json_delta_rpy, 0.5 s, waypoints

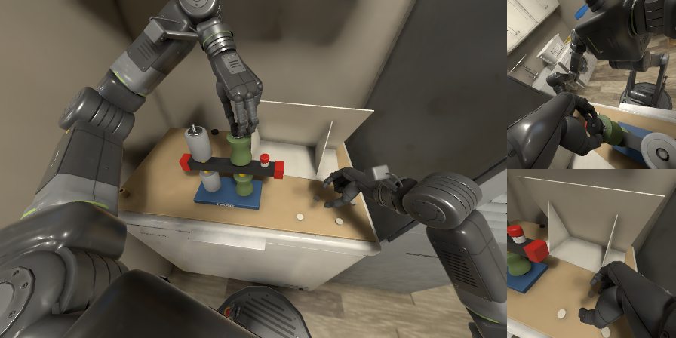R 421 -41 958, -13 49 -86, 97 26 0, 32, tips 16 15 124, 15 79 125, 6 43 74, -10 40 66, -22 39 59. L 390 205 1140, 0 0 -100, 48 88 0, 31, tips 15 -24 124, 24 -70 126, 6 -71 125, -10 -42 56, -22 -42 51. Base. Head 23 44. Camera 97 33 1357, 62 29 -73, 40 -92 -2

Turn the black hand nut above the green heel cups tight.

{"right": {"position": {"x": 0.3, "y": 0.5, "z": -0.1}, "rotation": {"roll": 0.1, "pitch": 0.0, "yaw": 0.0}, "grip": 0.34, "thumb": {"thumb_x": 0.6, "thumb_y": -0.1, "thumb_z": 0.5}, "index": {"index_x": 0.1, "index_y": 0.4, "index_z": 0.3}, "middle": {"middle_x": 0.0, "middle_y": 0.2, "middle_z": -0.8}, "ring": {"ring_x": 0.0, "ring_y": 0.0, "ring_z": 0.1}, "little": {"little_x": 0.1, "little_y": 0.0, "little_z": 0.1}}, "left": {"position": {"x": -2.1, "y": 1.0, "z": 0.1}, "rotation": {"roll": 0.3, "pitch": -0.2, "yaw": 55.3}, "grip": 0.38, "thumb": {"thumb_x": 0.9, "thumb_y": 2.8, "thumb_z": 0.0}, "index": {"index_x": -1.1, "index_y": -2.0, "index_z": 0.0}, "middle": {"middle_x": 0.0, "middle_y": -2.5, "middle_z": 0.0}, "ring": {"ring_x": -0.2, "ring_y": -0.2, "ring_z": -0.2}, "little": {"little_x": 0.4, "little_y": 0.0, "little_z": -0.1}}, "base": {"forward": 0.0, "left": -0.3, "turn_left": 0.0}}
